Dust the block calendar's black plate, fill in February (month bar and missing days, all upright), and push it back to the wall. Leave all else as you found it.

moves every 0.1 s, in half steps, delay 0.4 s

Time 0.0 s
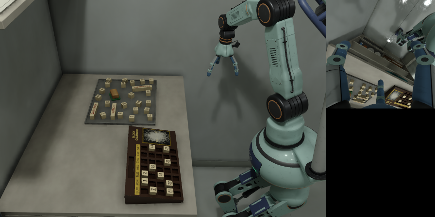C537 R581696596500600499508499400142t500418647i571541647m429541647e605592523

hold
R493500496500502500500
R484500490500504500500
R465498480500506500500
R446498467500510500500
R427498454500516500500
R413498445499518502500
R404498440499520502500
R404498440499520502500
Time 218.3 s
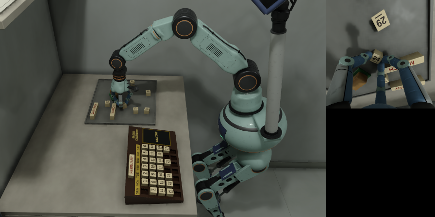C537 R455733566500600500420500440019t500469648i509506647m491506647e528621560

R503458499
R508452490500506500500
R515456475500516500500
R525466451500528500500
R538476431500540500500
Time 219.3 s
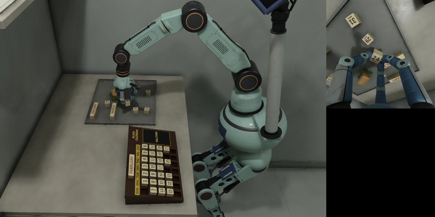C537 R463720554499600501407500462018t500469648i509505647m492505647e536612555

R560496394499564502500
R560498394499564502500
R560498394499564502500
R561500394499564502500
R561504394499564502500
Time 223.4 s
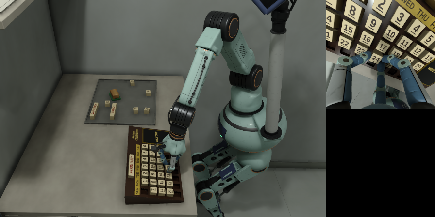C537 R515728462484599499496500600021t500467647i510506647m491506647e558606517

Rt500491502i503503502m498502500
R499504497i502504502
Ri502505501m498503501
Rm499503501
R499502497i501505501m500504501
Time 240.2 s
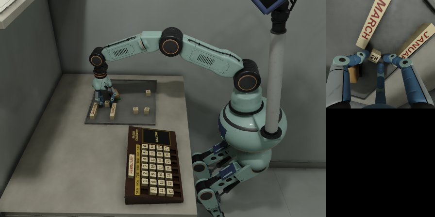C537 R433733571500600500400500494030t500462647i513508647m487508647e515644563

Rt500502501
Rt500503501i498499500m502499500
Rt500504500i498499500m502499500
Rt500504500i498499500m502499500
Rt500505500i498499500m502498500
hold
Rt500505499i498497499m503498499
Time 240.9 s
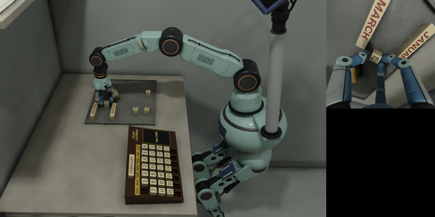C537 R433733571500600500400500494024t500466648i511506647m489507647e515644563

Rt500507499i498496499m503497499
Rt500508498i498496498m503496498
Rt500508498i498495498m503495498
R500496500t500509497m502495498
R500478500
R501456498
R508450488502504501500
R517456474502508501500
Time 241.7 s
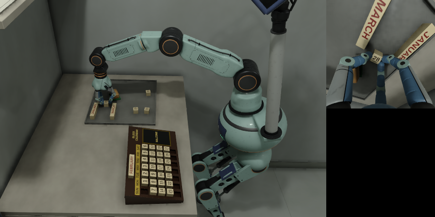C537 R433733571500600500400500494019t500470648i509506647m491506647e515644563

R531466453500514500500
R544474433500522500500
R557482414500530500500
R565486402502532501500
R569488397502534501500
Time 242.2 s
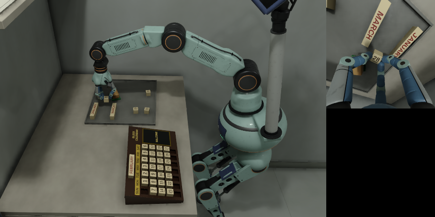C537 R434723568500600501400500497018t500470648i509506647m491506647e518637561

R569490397500534500500
R570492395500534500500
R569494397500534500500
R568496394500536500500
R567496396500536500500
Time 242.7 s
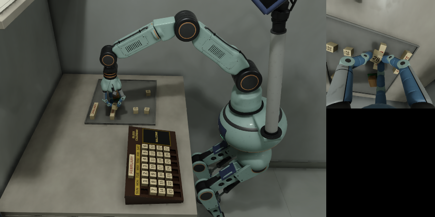C537 R450718545499600502403499524018t500470648i509506647m491506647e530619550

R567498396499534502500
R569500397499534502500
R569500397499536502500
R570502395500536500500
R569504397500534500500
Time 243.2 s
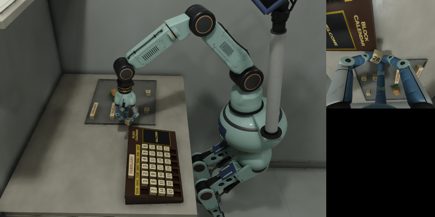C537 R469716516499600504416497555018t500470648i509506647m491506647e541610539

R569506397499534502500
R569508397499536502500
R570508395499536502500
R567508396497534501500
R569512397499534502500
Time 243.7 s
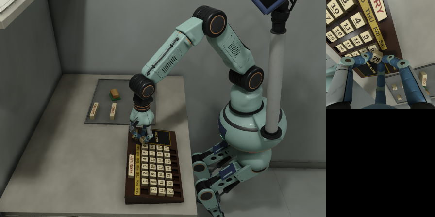C537 R489716487498600506439494579018t500470648i509506647m491506647e549607528

R569512397499536502500
R569512397499536502500
R561514409499530502500
R549514424499524502500
R535514448497518501500
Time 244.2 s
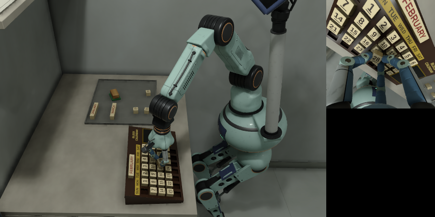C537 R508719458497600507468493594018t500470648i509506647m491506647e553610514

R522514467498512499500
R510508484
hold
hold
R499500502
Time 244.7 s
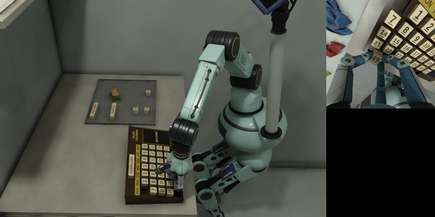C537 R523723435497600508494492600018t500470648i509506647m491506647e558619499

R499502502499500502500
R499508502499500504500
R502512501496500505500
R500514500
R497514501
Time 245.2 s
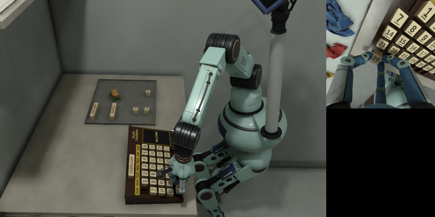C537 R524723434498600508496492600018t500470648i509506647m491506647e558619499

R497512501
R498508499
R497504497
R495502496499500502500
R496504499495498509500
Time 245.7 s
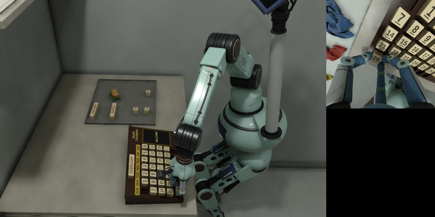C537 R524727434495600506496494600018t500470648i509506647m491506647e558619499

R501506503489498513500
R505506504488498517500
R505508504492500516500
R504508501496500511500
R502506501
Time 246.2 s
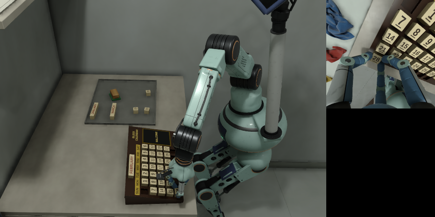C537 R523728433492600504495495600018t500470648i509506647m491506647e558619498

hold
R500502500
hold
hold
Rt500497500i502501500m498501500
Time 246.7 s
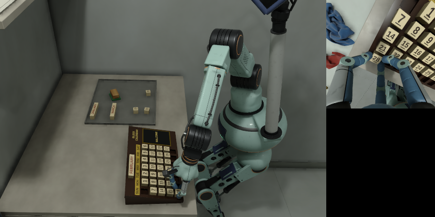C537 R524730434481598498495501600018t500470648i509506647m491506647e560616500

Rt500498499
Rt500498499
Rt500497499i502501500m498501500
Rt500496500i502501500m498501500
Rt500494500i502501500
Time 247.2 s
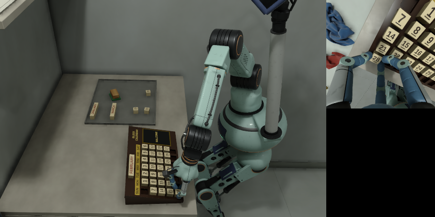C537 R524730434481598498495501600019t500469648i509506647m491506647e560616500

Rt500494500i503501500
Ri503501501
Ri504502501
Ri503501501
Ri502501501
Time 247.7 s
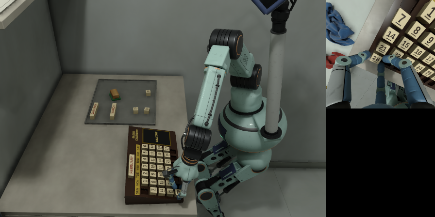C537 R524730434481598498495501600026t500464647i511507646m489508647e560616500

Ri500500501
Rt500504500i502502501m498501500
R502490501t500501499i526515499m478512499
R504476501t500488499i541523497m468518499
R506468506503494499500i544525495m471516500
R506468515504486499500t500490500i541524495
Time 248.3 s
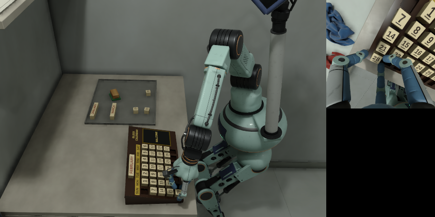C537 R524730434481598498495501600030t500460647i512507647m488508647e560616500

R512474525505472498500t500496500i508504500
R521480539508454496500i492496503
R524486553512438496500i487493504
R527490564515426494500
R527494568513420494500
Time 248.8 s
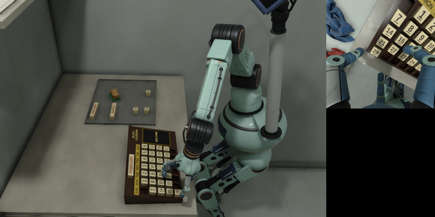C537 R525723436482598498487499599097t500449647i558533642m456526647e562612503

R531494572513418494500
R531496572511418493500
R529498571511416493500
R527498564509424492500
R523500556508434494500
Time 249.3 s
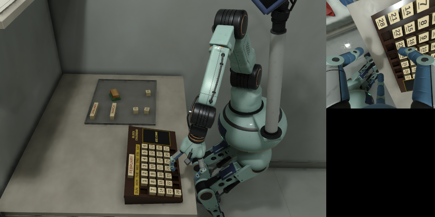C537 R533720452487599498429492570090t500448647i546527646m455527647e565603515

R517502542506450496500
R512504527503466497500
R506504515503482499500
hold
hold
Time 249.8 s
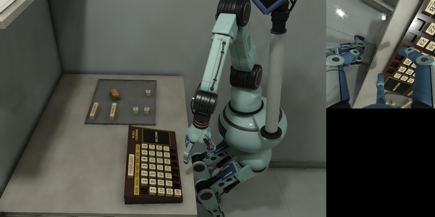C537 R540720470493600499400493507089t500448647i546527646m455527647e569596527

hold
Rt500506500
Rt500501502
Rt500505501
Rt500509499
Rt500509499
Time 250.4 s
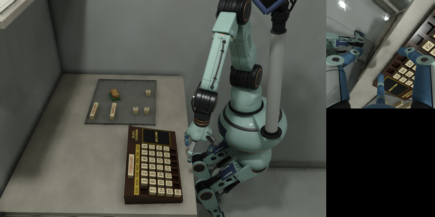C537 R541720473494600500400494496089t500448647i546527646m455527647e570595529

Rt500509499
Rt500509498
Rt500509498
Rt500508498
Rt500508497
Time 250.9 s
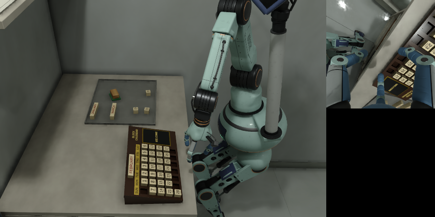C537 R541720473494600500400494496082t500459647i546527646m455527647e570595529

Rt500508497
Rt500508497
R499504502t500508497
R497526503t500508496
R492550504t500507497
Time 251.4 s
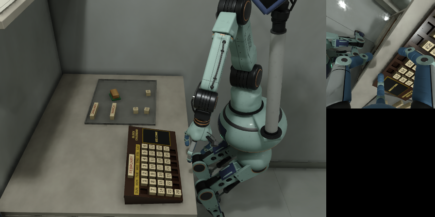C537 R541720473494600500400494496073t500472643i546527646m455527647e570595529

R490558503t500506498
R489554501t500505498
R487542500t500505498
R484530499t500505498
R479516499t500504498
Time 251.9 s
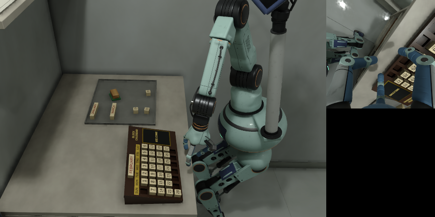C537 R540728473495600500400495496065t500484638i546527646m455527647e567598526

R477508500t500504498
R477502500t500504499
R475500500499500502500t500504499
R465500498499500504500t500504498m500502499
R454502499500502506500t500505498i500502501m500504499
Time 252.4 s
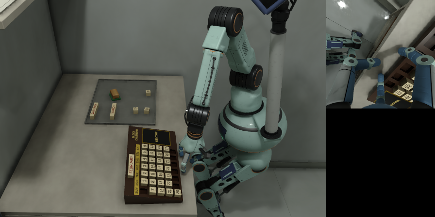C537 R536736473495600500400495496060t500492635i546527646m455527647e561603520

R443502500500502506500t500505498
R435502499499502508500t500504498m499505500
R430502500499502508500t500505497
R430502500501502509500t500505497m498505500
R430502500501502509500
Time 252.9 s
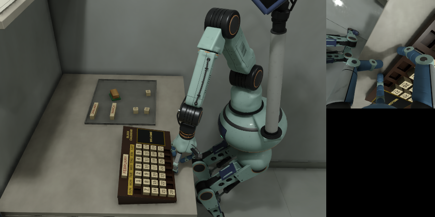C537 R526737473491600500400491496053t500499633i546523646m455525646e558605519

R431502498499502508500
R430502500499502508500
R432500500501502511500
R432502500501502511500
R433502498499502508500t500505496m501496500
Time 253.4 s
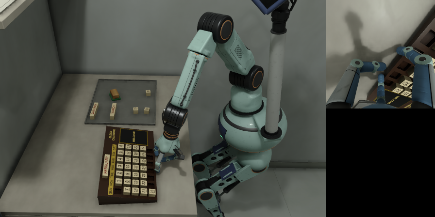C537 R508737473484599500401484498057t500506629i545523647m454528646e552609519

R432502500499502508500m502494500
R430502500501502509500t500505496
R432502500501502509500t500505496i500504500m501499500
R432502500499502508500t500505496m500502500
R432502500499502510500t500505496m499505500
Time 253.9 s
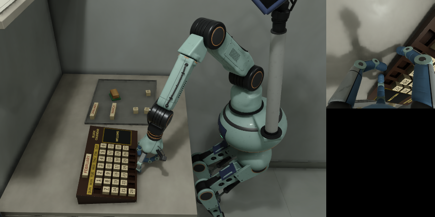C537 R489738472477597500403477499059t500508627i545522647m454527646e546614518

R431502498499502510500t500505495i500503500m498505500
R431500498499502508500t500505495m498506500
R432502500501502509500t500504495m498506500
R432502500501502511500t500504495
R432502500499500510500t500504495
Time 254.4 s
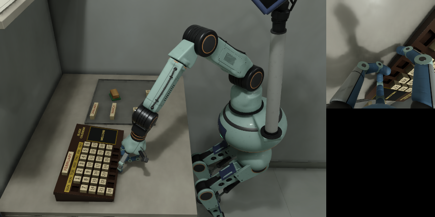C537 R471738472469595500405469500063t500516621i545522647m455524646e540621517

R432502500499500508500
R432502502501500509500
R432502502501500509500t500504495m501499500
R432500502499500508500m502498500
R432502502499500510500t500501497m503497500
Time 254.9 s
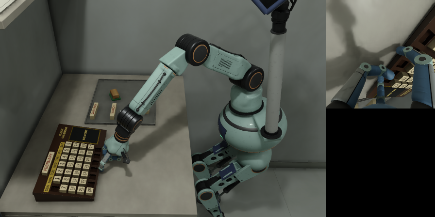C537 R452739472462592500408462501069t500523613i545522647m454527647e533629516

R432502502501500511500t500499500
R439502500499500508500t500499500m502501501
R445502500499500508500t500500499m501504500
R451502502m499505500
R457500502501502504500t500500499m497506500
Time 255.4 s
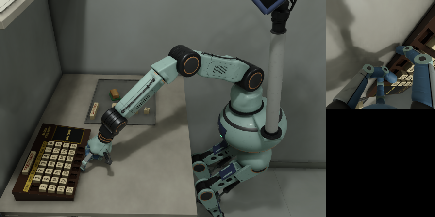C537 R433739473455589501411455501069t500526608i546521647m456524646e526641515

R464500500t500500499m497506500
R469500498499500502500t500500498m497505500
R477500500t500501498
R480500502
R484502503t500501498m499505500
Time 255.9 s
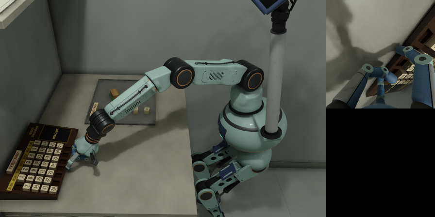C537 R420740473451587501413451502069t500526607i545521647m456525647e521654514

Rm497506500
Rm497506500
Rt500500498m497506500
R495502502i501507501m498505501
R514498503t500500501i500503500m499502500
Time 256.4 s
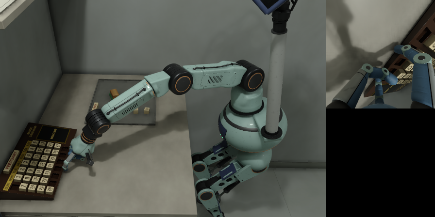C537 R416739473450587501413450502067t500527604i545516646m455518646e520661514

R537488502t500499502i501501500m499501500
R553462499500500494500t500494507i503501500m497501500
R556436498500500487500t500470527i512510500m489510500
R559424499499500483500t500439539i520518500m480518501
R566420499499500478500t500428533i523520500m481517501
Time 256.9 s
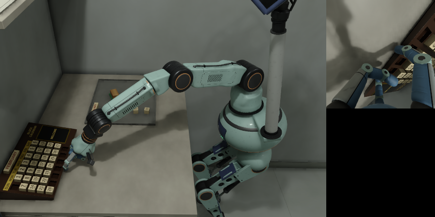C537 R418739473450587501413450501068t500527603i545518646m454519646e520658514

R578424499500500477500t500437518i515514499m485512499
R592432497501500477500t500452505i507507499m493506499
R592444497501500479500t500472500
R585454497499500483500t500485498
R575468498500500487500t500492498i500501500
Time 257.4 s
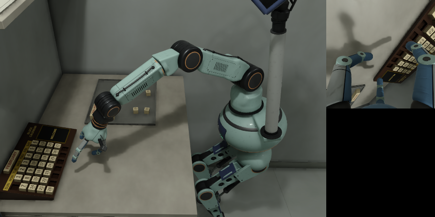C537 R435721473461592500408461502113t500460646i568536647m433537647e527637517

R559480499501500490500
R534490499
hold
hold
R500500500
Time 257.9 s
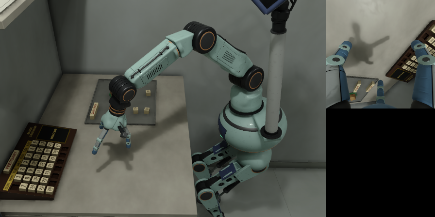C537 R457708472475597500403475501142t500420647i571541646m428541646e539619521

hold
hold
hold
hold
hold
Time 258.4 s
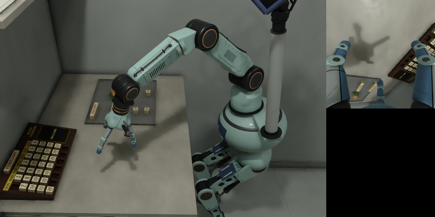C537 R460707472476597501403476501142t500418647i571541646m429541646e541617521

hold
hold
hold
hold
hold
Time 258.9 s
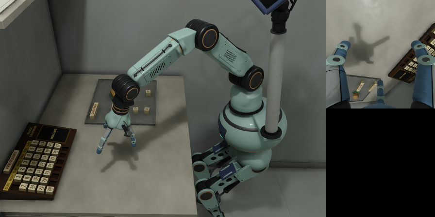C537 R460707472476597501403476501142t500418647i571541646m429541646e541617521

done
